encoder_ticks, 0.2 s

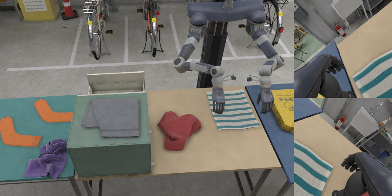R joints 29 66 -64 79 37 -78 37, 632 -149 934, 0 0 -100, 100 1 0, 67, tips 15 5 125, 21 87 126, 4 87 126, -12 86 122, -28 87 109. L joints 19 65 -57 71 31 -79 37, 654 112 939, 0 0 -100, -100 -1 0, 63, tips 15 -9 124, 21 -87 125, 4 -87 125, -12 -85 122, -28 -87 109. Torso joints 553. Base. Camera 1751 -642 2181, -70 2 -71, 5 100 -2
2377,2795,1316,2944,2468,1155,2474,67,15,5,125,21,87,126,4,87,126,-12,86,122,-28,87,109,2263,2790,1398,2857,2404,1144,2469,63,15,-9,124,21,-87,125,4,-87,125,-12,-85,122,-28,-87,109,553,0,0,2048

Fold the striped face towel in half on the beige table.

2347,2783,1311,2890,2449,1199,2472,57,15,11,125,21,83,126,4,82,126,-12,81,122,-28,82,109,2254,2768,1391,2826,2385,1185,2467,53,15,-13,124,21,-81,125,4,-82,125,-12,-81,122,-28,-82,109,553,0,0,2048
